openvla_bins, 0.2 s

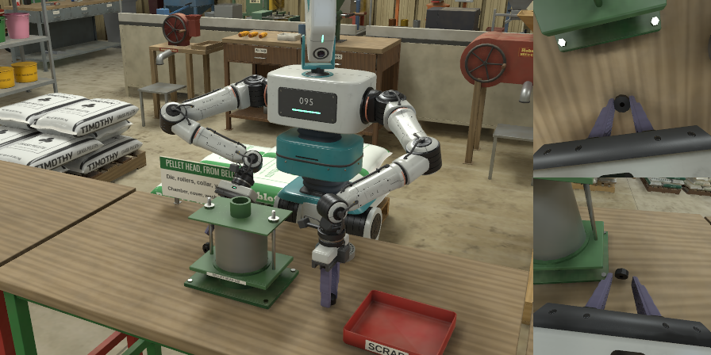R -156 173 1810, -43 86 -26, -79 -22 57, 45. L 164 316 1544, 1 93 37, 49 -33 81, 34. Base. Camera 879, -1 -93 -37

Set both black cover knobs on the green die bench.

128 128 128 128 128 128 89 128 128 128 128 128 128 104 128 128 128
